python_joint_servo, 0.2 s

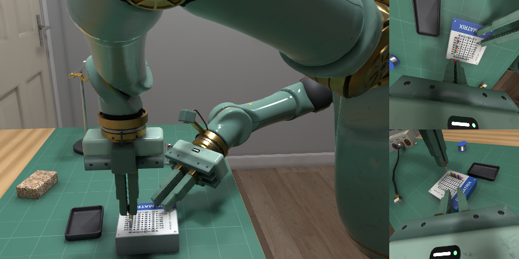R joints 67 -16 -91 75 -127 31 -16, 340 344 49, -7 89 -45, 100 8 1, 16. L joints 32 112 -41 134 111 -71 15, 318 429 84, 1 0 -100, -61 -79 -1, 3. Torso joints 234. Camera -124 697 392, 69 -64 -34, -68 -73 0
right.servo_j([1.176, -0.276, -1.584, 1.312, -2.212, 0.549, -0.273])
right.gripper.move(0.016)
left.servo_j([0.551, 1.955, -0.716, 2.337, 1.935, -1.246, 0.259])
left.gripper.move(0.003)
torso.move(0.234)

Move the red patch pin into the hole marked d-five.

right.servo_j([1.178, -0.282, -1.594, 1.295, -2.212, 0.559, -0.276])
left.servo_j([0.557, 1.968, -0.701, 2.333, 1.971, -1.258, 0.244])
left.gripper.move(0.000)
